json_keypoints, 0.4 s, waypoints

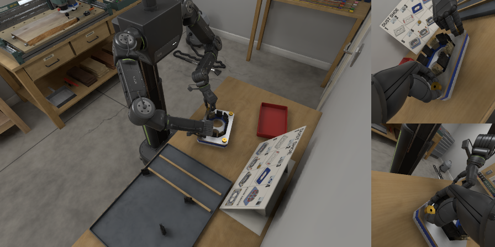R 427 -147 906, 0 0 -100, -64 77 0, 17, tips 13 24 104, 20 53 105, 5 54 105, -9 35 47, -18 35 43. L 363 34 906, 1 0 -100, -96 27 -1, 16, tips 13 -25 104, 20 -53 105, 5 -55 105, -8 -35 47, -18 -35 43. Base. Camera 823 -736 1873, -41 48 -78, 80 59 -5
{"right": {"points": [426.9, -146.9, 1026.4, 438.7, -160.8, 906.4, 415.3, -132.8, 906.5], "thumb": [13.2, 24.1, 104.1], "index": [19.8, 53.0, 105.4], "middle": [4.7, 53.6, 105.1], "ring": [-8.7, 35.4, 46.9], "little": [-18.4, 35.0, 42.9]}, "left": {"points": [362.7, 34.6, 1026.0, 345.8, 39.3, 905.9, 380.9, 29.6, 906.1], "thumb": [12.8, -24.9, 104.3], "index": [19.8, -53.0, 105.2], "middle": [5.3, -54.9, 105.4], "ring": [-8.5, -35.0, 47.0], "little": [-18.2, -34.6, 42.6]}, "base": [0.0, 0.0, 0.000]}

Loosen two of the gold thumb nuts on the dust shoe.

{"right": {"points": [427.1, -147.4, 1031.4, 439.0, -162.8, 911.4, 415.0, -131.7, 911.5], "thumb": [13.2, 23.1, 104.1], "index": [20.0, 54.9, 105.6], "middle": [4.7, 55.6, 105.5], "ring": [-8.9, 35.6, 46.6], "little": [-17.9, 34.5, 43.0]}, "left": {"points": [363.4, 35.0, 1031.1, 345.3, 40.9, 911.0, 382.5, 29.1, 911.2], "thumb": [12.8, -23.9, 104.3], "index": [19.8, -54.0, 105.3], "middle": [5.4, -56.7, 105.7], "ring": [-8.4, -34.3, 47.1], "little": [-17.8, -34.7, 42.4]}, "base": [0.0, -0.1, 0.000]}
